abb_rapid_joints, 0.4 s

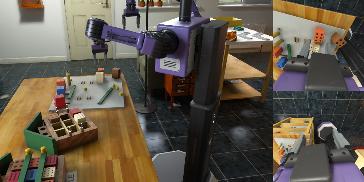R joints 144 36 41 88 100 101 -142, 529 -245 278, 0 0 -100, -62 -79 0, 94. L joints 107 31 70 92 -47 -94 35, 526 114 112, -1 0 -100, -77 -64 1, 52. Torso joints 739. Base. Camera -406 1239 596, 47 -78 -42, -86 -52 0
T_ROB_R: MoveAbsJ [144.3,35.9,41.4,88.3,100.3,101.3,-141.8], vmax, fine, tool0;
T_ROB_R: g_MoveTo 94.0;
T_ROB_L: MoveAbsJ [106.9,31.5,69.6,92.2,-47.1,-94.3,34.6], vmax, fine, tool0;
T_ROB_L: g_MoveTo 52.5;
Set_torso [739.3];
Set_base [0.0,0.0,0.0];

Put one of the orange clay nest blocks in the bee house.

T_ROB_L: MoveAbsJ [105.7,30.0,69.9,90.5,-48.3,-93.2,33.8], vmax, fine, tool0;
